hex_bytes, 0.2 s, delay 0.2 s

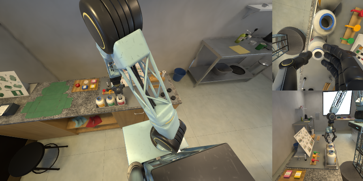R -164 766 485, -1 100 1, -30 -1 95, 37, tips 0 -29 176, 30 24 177, 0 31 178, -30 24 177. Base. Camera 941, 0 81 58, 100 0 0

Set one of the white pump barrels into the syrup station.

8038027B9800800800BCD8007ED80580080D80080080080080080D800800800800
